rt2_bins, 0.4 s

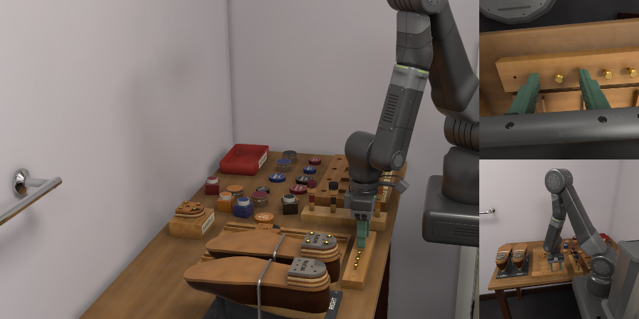R 303 215 44, 0 0 -100, 0 100 0, 49. Base. Camera 128 1652 783, 30 -89 -35, -95 -30 -4

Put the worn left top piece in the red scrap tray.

0 128 128 128 128 128 128 105 128 128 128
